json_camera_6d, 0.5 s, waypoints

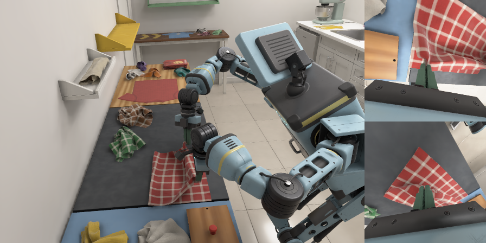R 24 93 1353, -1 98 19, 86 11 -49, 2. L 62 209 1118, -6 78 62, -8 -62 78, 2. Base. Camera 1600, -4 -88 -46
{"right": {"position": [0.024, 0.093, 1.353], "rotation": [0.503, -0.163, 0.849, 0.864, 0.106, -0.492], "gripper": 0.002}, "left": {"position": [0.062, 0.209, 1.118], "rotation": [-0.996, 0.004, -0.095, -0.077, -0.622, 0.779], "gripper": 0.002}, "base": [0.000, 0.000, 0.000]}

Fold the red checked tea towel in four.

{"right": {"position": [0.050, 0.119, 1.368], "rotation": [0.561, -0.211, 0.800, 0.827, 0.111, -0.551], "gripper": 0.000}, "left": {"position": [0.088, 0.239, 1.137], "rotation": [-0.997, 0.049, -0.064, -0.080, -0.590, 0.803], "gripper": 0.000}, "base": [0.000, 0.000, 0.000]}
